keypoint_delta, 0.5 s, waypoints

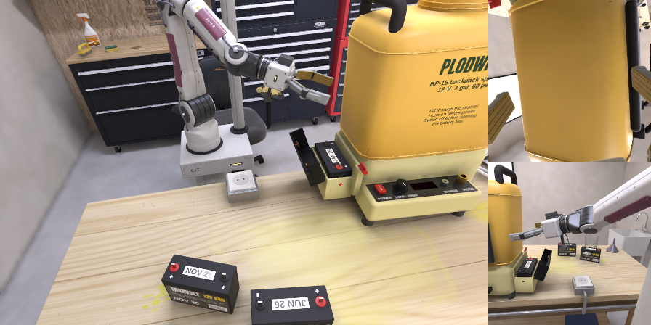R 215 320 705, 91 26 -33, 32 10 94, 144. Camera 635, -4 62 79, 100 7 0

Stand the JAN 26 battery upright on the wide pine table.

R511513396516631588394575613
